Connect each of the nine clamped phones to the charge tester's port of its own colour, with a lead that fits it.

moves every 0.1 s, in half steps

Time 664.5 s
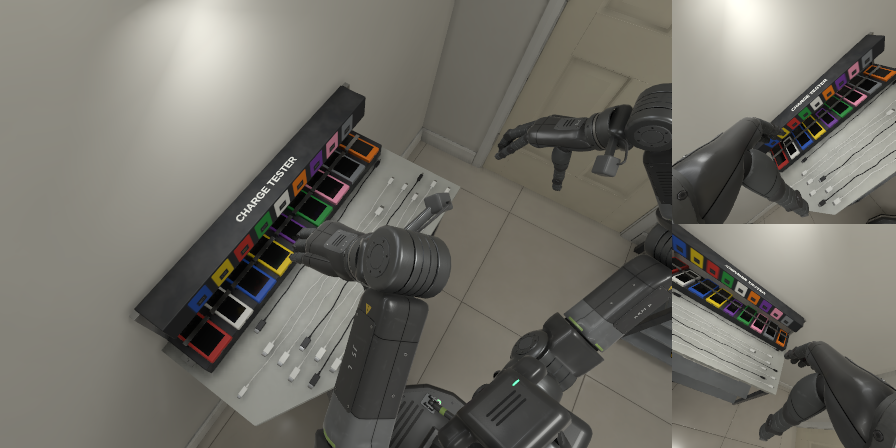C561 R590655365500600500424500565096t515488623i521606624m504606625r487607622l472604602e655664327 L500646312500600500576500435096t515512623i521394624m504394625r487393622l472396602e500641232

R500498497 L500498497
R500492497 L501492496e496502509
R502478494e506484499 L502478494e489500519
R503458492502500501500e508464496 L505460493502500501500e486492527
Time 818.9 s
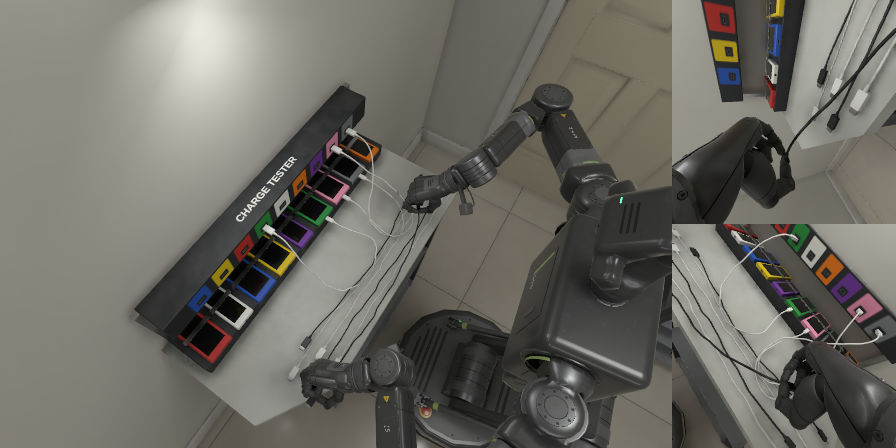C561 R553739389500600496401500514000t517539606i519553609m507544566r490542558l479541553e635695442 L484736272455570445577500437005t517467606i518440608m506455563r490457555l478458551e528692205

R459492458492474502500 L499480550500540500500
R459492458491472500500 L497480551500540500500
R459494458491472500500 L497480551502540499500
R459492458491472500500 L497480551502540499500
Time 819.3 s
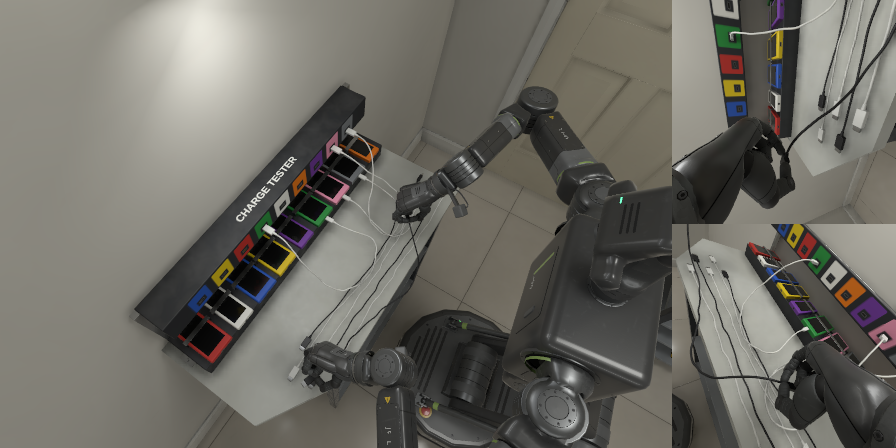C561 R545738381501600492400501496000t517539606i519553609m507544566r490542558l479541553e626696441 L483733282443570458558499419004t517467606i518440608m506455563r490457555l478458551e528691204

R456492457492472502500 L498480548502540499500i501507496
R457492459492474502500e449500488 L498480548501540502500t501493497
R459494458492474502500 L498480548501540502500t501492496i502509495
R459492458492474502500 L496480549500542500500t501493497i502507496
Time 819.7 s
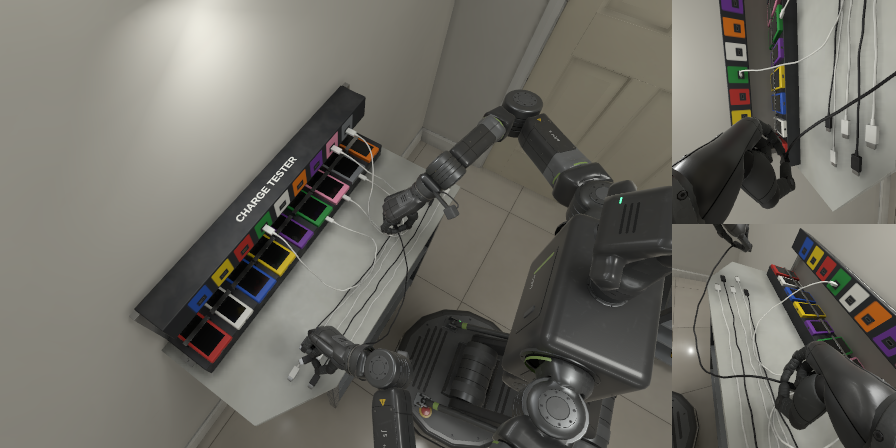C561 R537737373503599487402500478000t517539606i519553609m507544566r490542558l479541553e616697439 L482730292434570475535500406005t517467607i518440608m506455563r490457555l478458551e529690204

R458492456492472502500 L496482549500540500500t501492496i502508495
R459492458491472500500 L496480549502540499500t501491496i502509495
R459492458491472500500 L496480549502540499500t501490495i501510494
R457494459491474500500 L496478549500540500500t501491496i501509495e489486510
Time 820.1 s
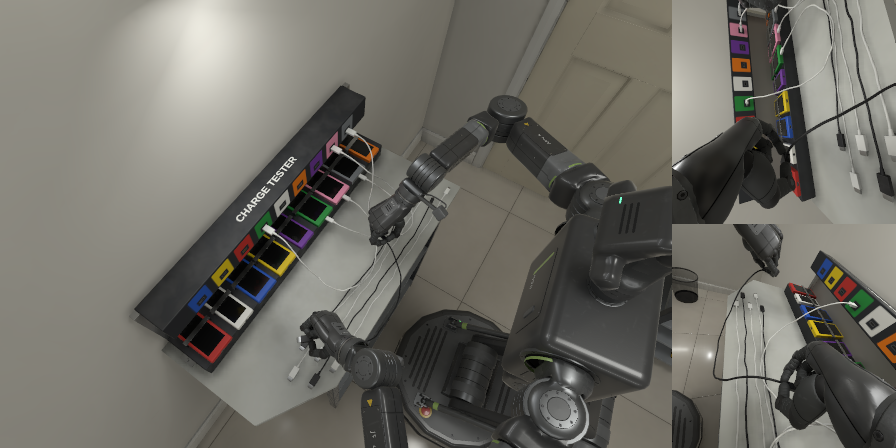C561 R530736365505598483407498463000t517539606i519553609m507544566r490542558l479541553e606698435 L481727301430571491513500401004t517467606i519440608m506455563r490457555l478458551e528689205

R457496459492474502500 L495478552500542500500t501490495i501510494
R456498462492474502500 L492478551500540500500t501489495i502511494
R454500467492472502500e451508469 L487476554502540499500
R450506472492472502500 L485476555500540500500
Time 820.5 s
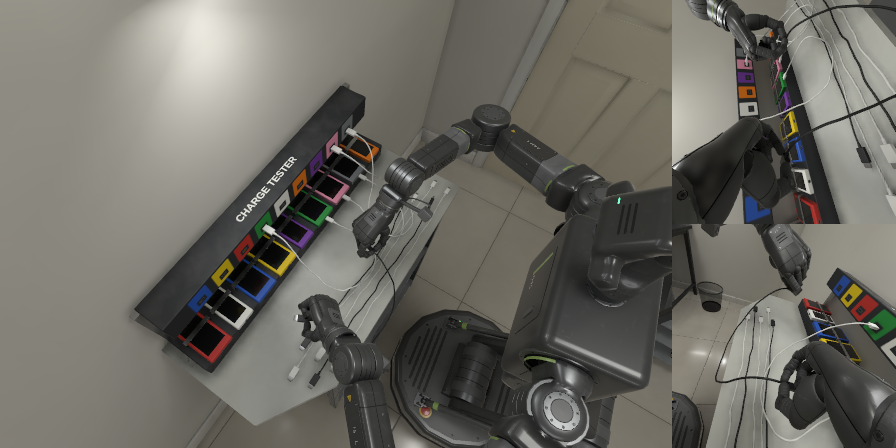C561 R520736357509597478417495445000t517539606i519553609m507544566r490542558l479541553e596701430 L479723313431571512483500401005t518467607i518440608m506455563r490457555l478458551e525686208

R445516481492474502500 L478472558500540500500t501490495i502510495
R442524487492474502500m500500501r500500501l500499501 L471472562500540500500t500489494i502511494
R442532500492476502500 L457466569501540502500
R442538509494480501500m500500502 L443462574501538502500
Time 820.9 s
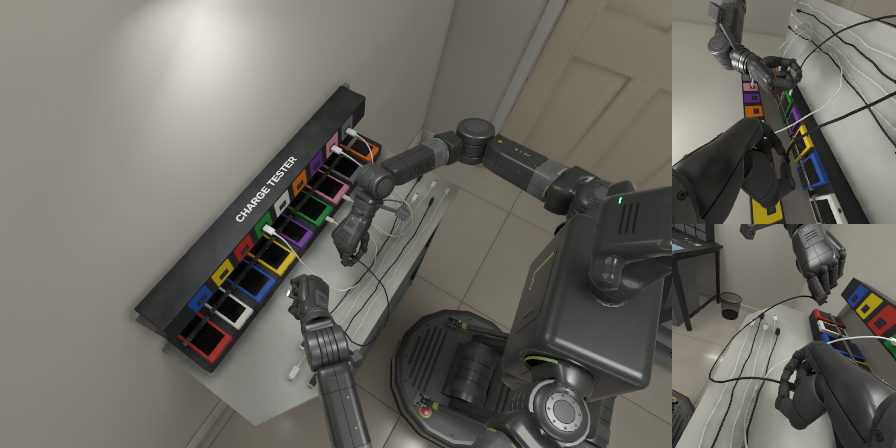C561 R509740354512596475428491432000t517539606i519553609m507544566r490542559l478540553e586705421 L473717325436571529459500409004t517467607i518440608m506455563r490457555l478458551e518684217

R452536516496486500500r500500501l501500501 L438468572501530502500
R461530515498490501500m500499502r500499502 L439476565500522500500
R471520514l501500502 L448486549500512500500
R481514512 L462492531
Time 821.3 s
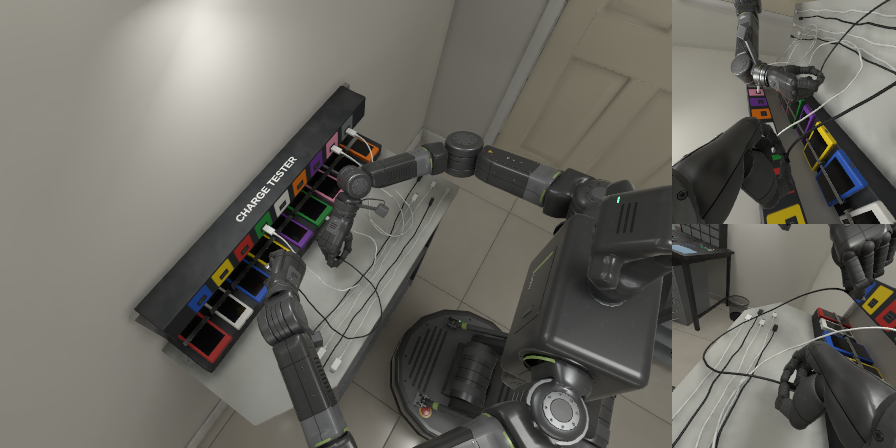C561 R501746356514595474433490427000t517539606i519553609m507544568r490541560l479540554e580708415 L462713336441571539445500416004t517467607i518440608m506455563r490457555l478458551e510685232

R490506507 L480496514t501493497i502508496
Rm500500499r500501499l500500499 L494496505501500502500t500495498i501505497
Rr500501498
Rm500501498l500500498
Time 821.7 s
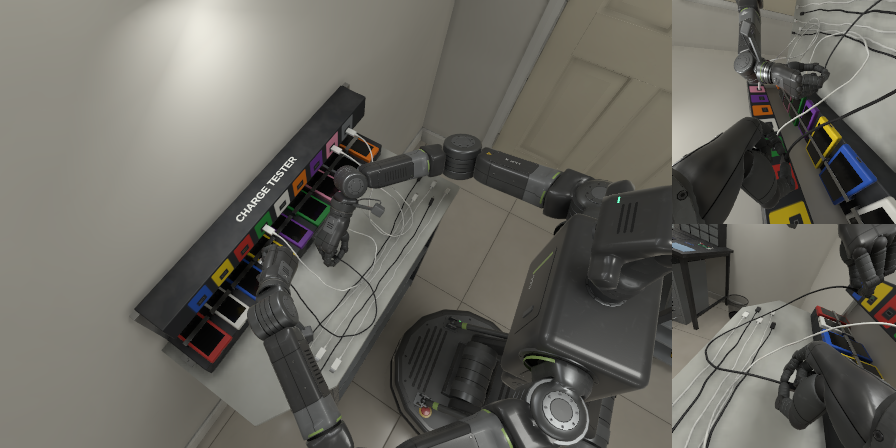C561 R498748357514596474433490427000t517539606i519553609m507543568r490541560l479540555e579709414 L458713339441571540444500417005t517467607i518440608m506455563r490457555l478458551e509686235

hold
hold
L505498502
R505496502
L507496501
